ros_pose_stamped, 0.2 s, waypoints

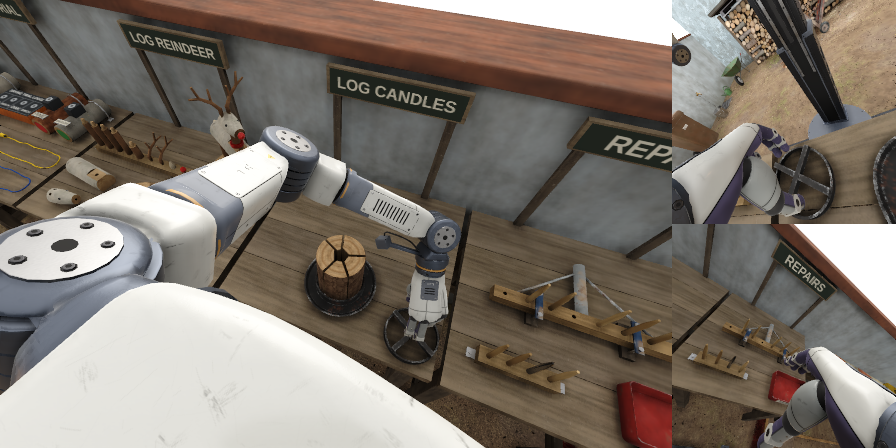R 356 -353 1130, 0 0 -100, 100 0 0, 96, tips 15 -12 123, 21 106 124, 4 106 125, -13 107 122, -28 104 102. L 395 31 910, -1 0 -100, 87 49 -1, 62, tips 15 -4 125, 24 -82 126, 6 -81 125, -10 -40 66, -21 -39 60. Base. Head 35 55. Camera 110 40 1601, 47 33 -82, 57 -82 0
right_pose: {position: {x: 0.3562, y: -0.3535, z: 1.1297}, orientation: {x: -0.707, y: -0.707, z: 0.001, w: 0.001}}
right_gripper: {position: 0.0960}
right_thumb: {thumb_x: 0.0149, thumb_y: -0.0120, thumb_z: 0.1231}
right_index: {index_x: 0.0211, index_y: 0.1056, index_z: 0.1242}
right_middle: {middle_x: 0.0039, middle_y: 0.1063, middle_z: 0.1253}
right_ring: {ring_x: -0.0125, ring_y: 0.1067, ring_z: 0.1216}
right_little: {little_x: -0.0281, little_y: 0.1044, little_z: 0.1022}
left_pose: {position: {x: 0.3946, y: 0.0312, z: 0.9099}, orientation: {x: -0.503, y: -0.864, z: 0.001, w: 0.004}}
left_gripper: {position: 0.0620}
left_thumb: {thumb_x: 0.0151, thumb_y: -0.0043, thumb_z: 0.1246}
left_index: {index_x: 0.0238, index_y: -0.0816, index_z: 0.1256}
left_middle: {middle_x: 0.0062, middle_y: -0.0810, middle_z: 0.1254}
left_ring: {ring_x: -0.0098, ring_y: -0.0399, ring_z: 0.0660}
left_little: {little_x: -0.0213, little_y: -0.0390, little_z: 0.0596}
base: {forward: 0.0000, left: 0.0000, turn_left: 0.000}
head: {pan: 0.610, tilt: 0.958}

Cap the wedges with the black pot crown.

right_pose: {position: {x: 0.3560, y: -0.3530, z: 1.1290}, orientation: {x: -0.707, y: -0.707, z: 0.000, w: 0.000}}
left_pose: {position: {x: 0.3935, y: 0.0084, z: 0.8659}, orientation: {x: -0.525, y: -0.851, z: -0.001, w: -0.001}}
left_gripper: {position: 0.0497}
left_thumb: {thumb_x: 0.0151, thumb_y: -0.0132, thumb_z: 0.1239}
left_index: {index_x: 0.0238, index_y: -0.0748, index_z: 0.1246}
left_middle: {middle_x: 0.0061, middle_y: -0.0758, middle_z: 0.1245}
left_ring: {ring_x: -0.0098, ring_y: -0.0399, ring_z: 0.0650}
left_little: {little_x: -0.0206, little_y: -0.0391, little_z: 0.0591}
base: {forward: -0.0001, left: -0.0003, turn_left: 0.000}
head: {pan: 0.597, tilt: 0.959}
